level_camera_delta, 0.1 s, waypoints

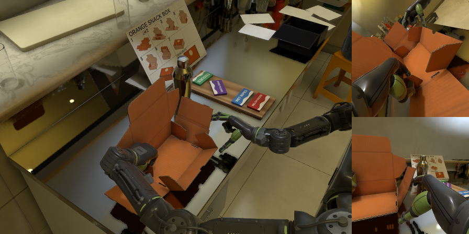R 135 838 829, -80 60 7, -31 -51 80, 96, tips 15 -12 123, 23 106 124, 6 106 125, -10 40 66, -22 39 60. L -100 870 706, 0 97 22, -59 18 -78, 0, tips 16 -34 107, 20 -49 108, 6 -46 60, -10 -43 56, -21 -42 51. Base. Camera 911, -1 67 74, 100 1 0

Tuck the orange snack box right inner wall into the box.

R488499487502505501500t501500500i501500501m500500500r500500500l501500500 L502526497498500495500t504479487i504514488m500501502r500500500l500501501 B501500500
